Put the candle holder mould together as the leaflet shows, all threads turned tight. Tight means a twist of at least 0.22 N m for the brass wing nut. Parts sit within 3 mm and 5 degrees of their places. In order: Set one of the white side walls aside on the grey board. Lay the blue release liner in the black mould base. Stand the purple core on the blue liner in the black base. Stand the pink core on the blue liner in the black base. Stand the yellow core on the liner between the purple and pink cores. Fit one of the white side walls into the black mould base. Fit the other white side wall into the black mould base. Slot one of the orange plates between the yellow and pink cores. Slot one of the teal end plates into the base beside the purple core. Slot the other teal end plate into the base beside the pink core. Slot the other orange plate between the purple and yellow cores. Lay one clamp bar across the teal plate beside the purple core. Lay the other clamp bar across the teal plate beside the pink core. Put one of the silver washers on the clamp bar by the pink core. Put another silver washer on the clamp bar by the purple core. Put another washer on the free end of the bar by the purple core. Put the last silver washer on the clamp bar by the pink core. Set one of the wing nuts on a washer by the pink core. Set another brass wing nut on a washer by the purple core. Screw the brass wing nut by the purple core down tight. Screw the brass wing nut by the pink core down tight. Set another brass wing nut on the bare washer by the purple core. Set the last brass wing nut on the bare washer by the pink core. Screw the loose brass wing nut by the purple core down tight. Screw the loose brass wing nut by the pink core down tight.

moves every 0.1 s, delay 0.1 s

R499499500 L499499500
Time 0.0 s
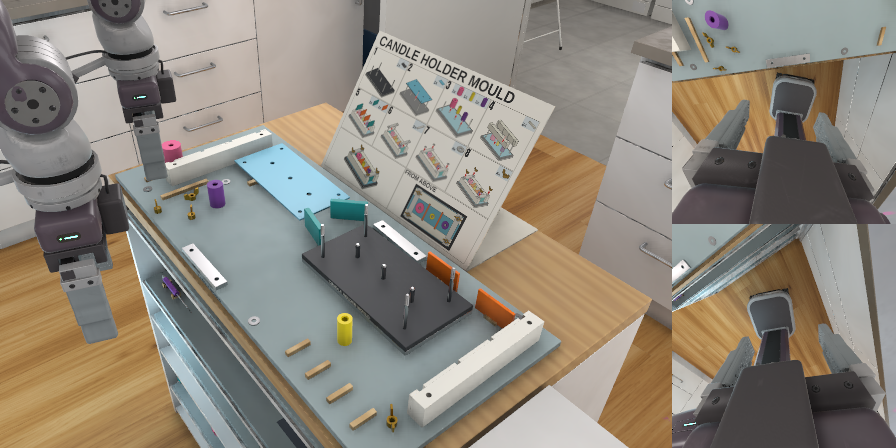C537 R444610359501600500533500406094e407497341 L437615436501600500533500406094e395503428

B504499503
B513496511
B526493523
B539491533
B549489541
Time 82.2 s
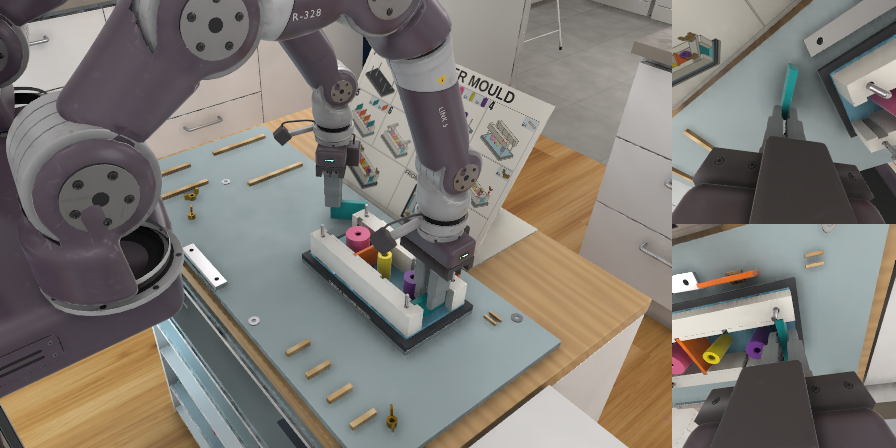C537 R537658409500600501560501420015e508540390 L501662475501600500488500401009e460550458

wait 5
L498499500
hold
hold
hold
R499494499 L499495499
R499488499 L499489498500499499500
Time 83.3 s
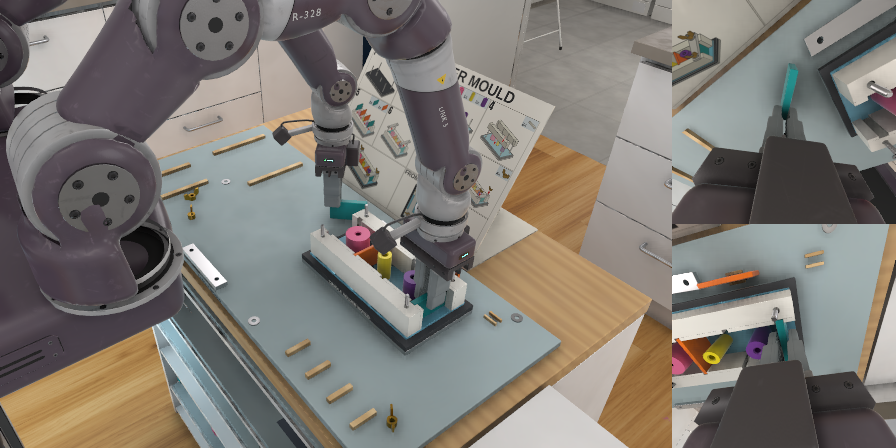C537 R537658409500600501560501420015e508539390 L501662475501600500488500401009e460550458

R499480500500498500500 L499481496500497499500
R500472502500496500500 L499474493500495500500
R500467504500492500500 L499470488500492501500
R501467507500487500500 L499468483500489501500
R503472511500480500500 L499470480500486500500
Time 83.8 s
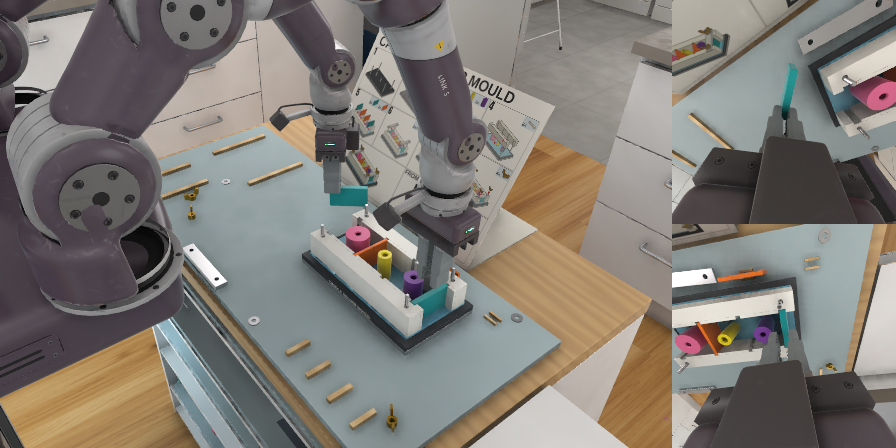C537 R538644410500600502568501426015e504528388 L501649471501600500499500400009e457538454

R504479513500475500500 L498474478499484500500
R505489515500471499500 L498479478499484500500
R506496516500469499500 L499481477500484500500
R505500517500468500500 L499483477500484500500
R505502517500467500500 L498485476499484500500
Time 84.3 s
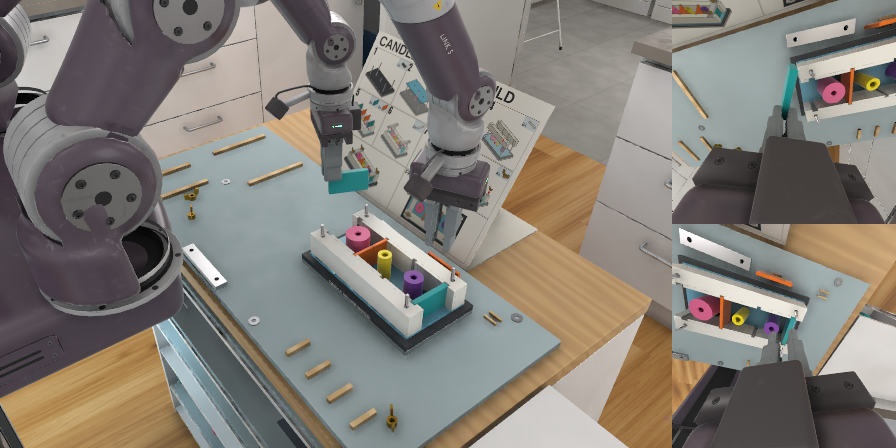C537 R541637418500600501595500470015e503528392 L501637459501600501529500404009e454527445

R505503517500467499500 L498489476499484500500
R505505516500468499500 L498495478499484500500
R505509516500468499500 L498505481500486500500
R504514516500469499500 L499514484500489500500
R504521514501473500500 L499519489499492500500
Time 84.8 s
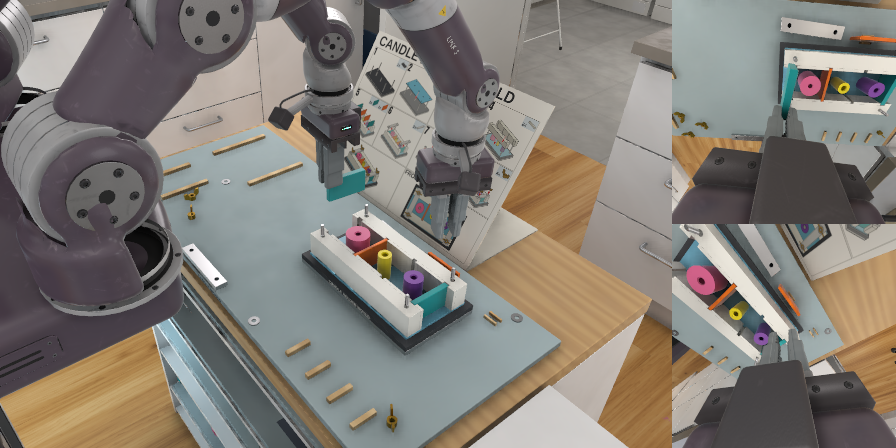C537 R544641427500600500595500532015e505536398 L500635447501600500555500416009e454527439

R503526512501478500500 L499520493499495500500
R502527508500484499500 L499516496
R500525505500490499500 L498511499
R499518502501495499500 L498505500
R499511500
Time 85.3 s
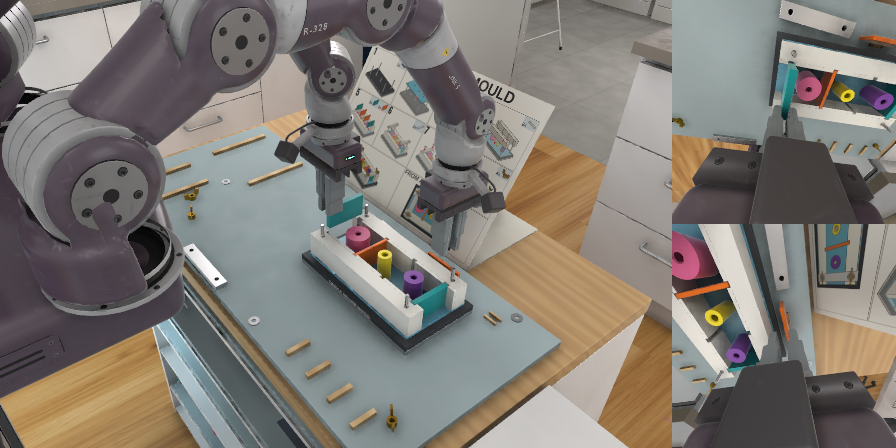C537 R545655432500600500579500561015e507548402 L500644444501600499560499420009e457532439

R498505500
hold
R499499500
hold
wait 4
L499502499
